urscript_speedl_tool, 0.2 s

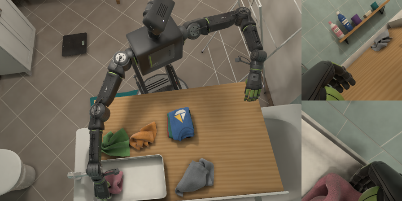R -382 1361 28, 0 100 6, 8 6 -99, 24, tips 15 30 123, 21 69 125, 4 70 125, -13 68 122, -27 69 109. L 400 1263 520, -10 90 -42, 20 44 88, 45, tips 15 -17 124, 21 -77 125, 4 -77 125, -12 -77 122, -27 -79 110. Base. Camera 2248, -10 92 38, 99 11 0

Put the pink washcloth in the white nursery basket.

speedl(in_tool([-0.001, 0.001, -0.004, 0.00, 0.00, 0.00]), a=5) # right
rq_move(228) # right
set_thumb([0.001, 0.000, 0.002]) # right
set_index([0.002, -0.005, 0.000]) # right
set_middle([0.000, -0.006, -0.002]) # right
set_ring([0.000, -0.013, 0.000]) # right
set_little([0.000, -0.007, 0.000]) # right
speedl(in_tool([0.000, 0.000, 0.000, 0.00, 0.00, 0.00]), a=5) # left
rq_move(135) # left
set_thumb([0.000, 0.000, 0.000]) # left
set_index([0.000, 0.000, 0.000]) # left
set_middle([0.000, 0.000, 0.000]) # left
set_ring([0.000, 0.000, 0.000]) # left
set_little([0.000, 0.000, 0.000]) # left
set_base([0.000, 0.000, 0.00])
